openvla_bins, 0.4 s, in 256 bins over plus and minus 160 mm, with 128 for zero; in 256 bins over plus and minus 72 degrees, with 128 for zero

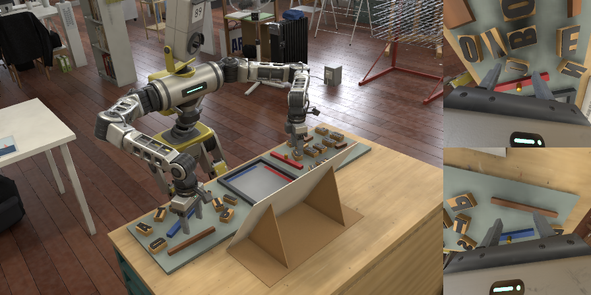R -89 232 1258, 10 85 51, -47 49 -73, 64. L 296 0 1602, 10 86 51, 16 49 -86, 64. Base. Camera 904, -10 -86 -51

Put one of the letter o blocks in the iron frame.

128 128 128 128 128 128 149 129 138 134 128 128 128 149 128 128 128
